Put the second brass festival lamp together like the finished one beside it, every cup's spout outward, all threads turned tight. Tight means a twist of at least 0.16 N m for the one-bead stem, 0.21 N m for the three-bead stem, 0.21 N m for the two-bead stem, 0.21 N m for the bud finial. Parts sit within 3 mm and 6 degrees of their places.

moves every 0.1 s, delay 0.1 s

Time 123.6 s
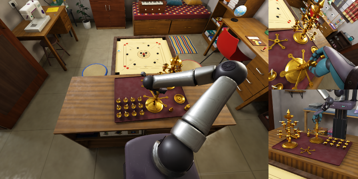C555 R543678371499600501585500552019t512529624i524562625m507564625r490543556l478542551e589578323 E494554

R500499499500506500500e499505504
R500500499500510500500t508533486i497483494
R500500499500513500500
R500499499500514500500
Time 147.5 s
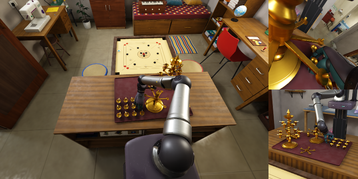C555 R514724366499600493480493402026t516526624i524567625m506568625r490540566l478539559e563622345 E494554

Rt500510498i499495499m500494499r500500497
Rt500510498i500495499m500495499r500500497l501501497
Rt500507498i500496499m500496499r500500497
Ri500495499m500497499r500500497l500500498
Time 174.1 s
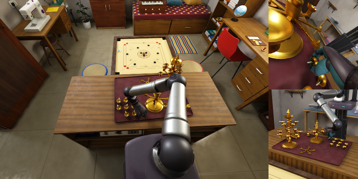C555 R516723350504600495572493431012t516535623i524563625m507561624r490543556l478542550e557621347 E494554

R502447500500515500500
R504439499500519500500
R510436498500522500500e534465487
R521440496500525500500
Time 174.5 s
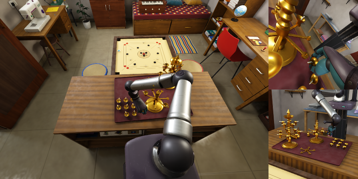C555 R516707350504600495560493421012t516535623i524563625m507561624r490543556l478542550e564611345 E494554

R533446494500529500500
R547460493500531500500
R556472492500532500500
R562483497499533500500t502506499i499495499e557486455
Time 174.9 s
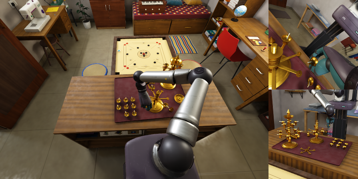C555 R525689348502600494532494406012t516535623i524563625m507561624r490543556l478542550e579600337 E494554

R564488504499533500500e550492456
R562490516499534500500e540499462
R557491527500534500500t501508498
R550493538500533500500
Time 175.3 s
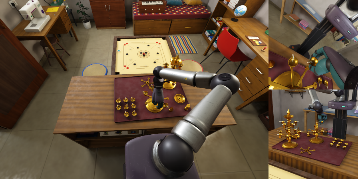C555 R546684350499600493494493400012t516535623i524562625m506561624r490543556l478542550e597596323 E494554

R544496545500532499500
R538505547500529499500
R532515543500525499500
R522524530500517500500
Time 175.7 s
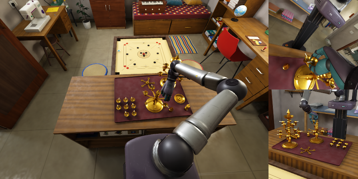C555 R561683364497600494458493410012t516535623i524563625m506561624r490543556l478542550e601599319 E494554

R512527517501510500500
R504520506
R501510501501501499500
hold
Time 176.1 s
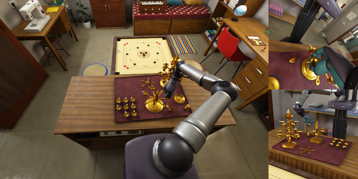C555 R567691372496600494444493418012t516535623i524563625m506561624r490543556l478542550e599606321 E494554

R499500499
hold
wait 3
R498499499
hold
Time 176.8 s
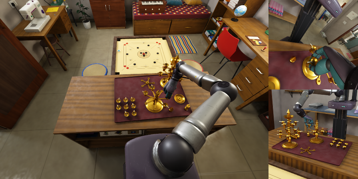C555 R567692372496600494444493417012t516535623i524563625m506561624r490543556l478542550e599606322 E494554

hold
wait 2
R499499499500501500500
R499500499500502500500
R499502499500503500500
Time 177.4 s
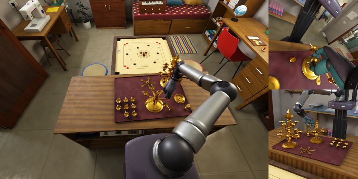C555 R567692372496600494444493418012t516535623i524563625m506561624r490543556l478542550e599606322 E494554

R499504499
R500506498
R500506498
R500506499
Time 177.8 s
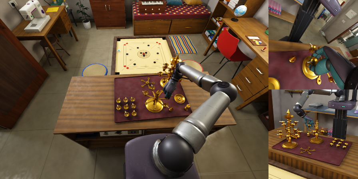C555 R567693372496600494442493419012t516535623i524563625m506561624r490543556l478542550e599607322 E494554

R500506499
R499506499
R499506499
R499504499t500508498i499494499m500498500
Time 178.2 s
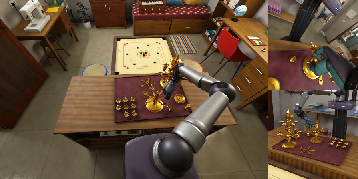C555 R567695372496600494442493419012t516535623i524563625m506561624r490543556l478542550e599609322 E494554

hold
hold
hold
Rt501506498i499496498
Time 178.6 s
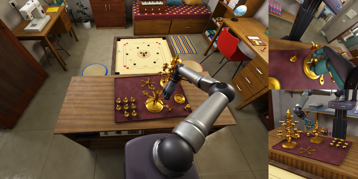C555 R567696372496600494442493419012t516535623i524562625m507561625r490543556l478542550e599609322 E494554

Rt500502500i500498500m500499500
Rt500499500i500501500m500501500
Rt500497500i500503500m500503500
Rt500495500i500505500m500506500
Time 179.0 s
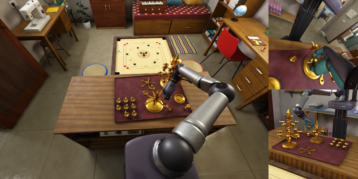C555 R567696372496600494442493419015t515533624i524564625m507562625r490543556l478542550e599609322 E494554

Rt500486500i500513500m500513500r500498504l500498503
Ri500510500r500499504
Ri500506500r500498507l501498506
Ri500501500l501499503
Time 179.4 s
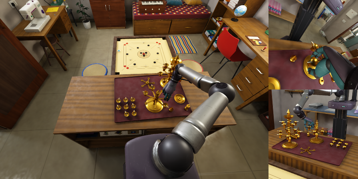C555 R567696372496600494442493419039t515521624i524575625m507574625r490541559l478540553e599609322 E494554

Rr500500504
Rr500500502l500500502
Rr500500502
hold
Rr500500501l500500502
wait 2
R500488499t500502500i500498500m500499500
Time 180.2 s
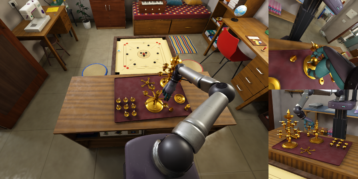C555 R567696372496600494442493419042t515519624i524575625m507575625r490540566l478539559e599609322 E494554

R500475498500498500500t500507500i499496500m500497500r500500498l501500498
R500458498500491500500t500502500i500499500m500499500r500499500l501500500
R500446498500482500500t500497500i500501500m500501500r500500501
R500438499500474500500
